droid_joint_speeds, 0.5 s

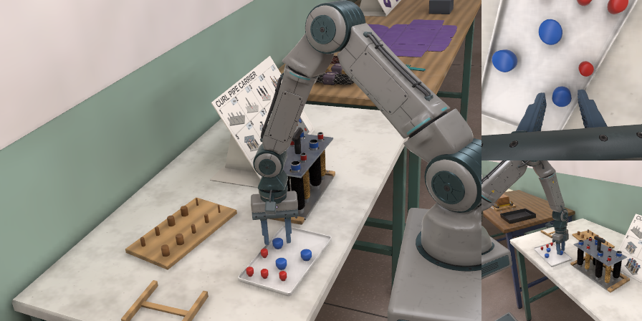R joints 27 44 13 117 -26 22 78, 486 -125 32, 0 0 -100, 95 32 0, 43. Torso joints 571. Base. Camera 62 1058 906, 35 -82 -46, -94 -34 -10

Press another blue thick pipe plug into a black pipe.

[-0.01, 0.02, -0.01, -0.01, 0.00, -0.02, 0.01, 0.97, 0.000, 0.000, 0.000, 0.000]
